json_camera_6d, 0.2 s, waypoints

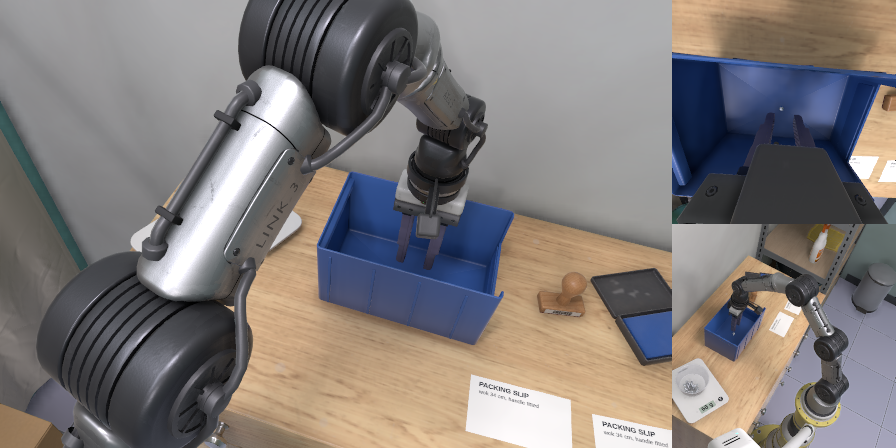R 111 45 730, -4 66 75, 95 26 -18, 27. Camera 643, 4 -66 -75
{"arm": {"position": [0.111, 0.045, 0.730], "rotation": [0.313, -0.704, 0.638, 0.949, 0.260, -0.178], "gripper": 0.027}}

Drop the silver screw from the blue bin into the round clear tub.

{"arm": {"position": [0.111, 0.050, 0.736], "rotation": [0.314, -0.705, 0.636, 0.949, 0.261, -0.180], "gripper": 0.027}}
